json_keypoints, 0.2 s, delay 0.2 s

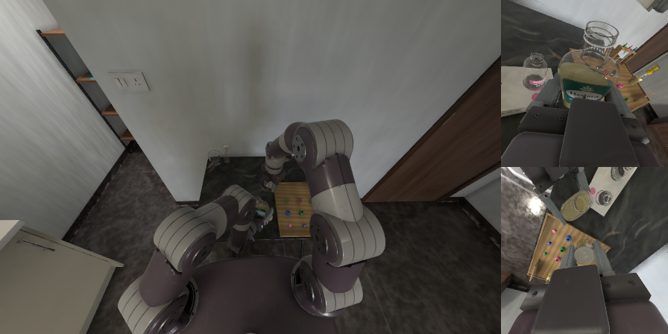R 445 -144 263, 1 0 -100, 80 60 0, 34. L 401 -111 130, 74 -59 -32, -50 -80 33, 79. Base. Head -6 49. Camera 20 -10 892, 66 -6 -75, -10 -100 0
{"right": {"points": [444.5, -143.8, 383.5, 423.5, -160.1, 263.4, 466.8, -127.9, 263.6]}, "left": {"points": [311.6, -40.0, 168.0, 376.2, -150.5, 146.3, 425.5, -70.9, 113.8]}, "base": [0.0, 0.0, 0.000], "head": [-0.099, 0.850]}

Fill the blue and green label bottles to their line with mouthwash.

{"right": {"points": [438.7, -90.1, 379.0, 432.3, -96.7, 258.9, 446.6, -82.8, 259.0]}, "left": {"points": [317.0, 46.3, 178.7, 358.0, -74.6, 169.0, 410.7, -20.0, 121.9]}}
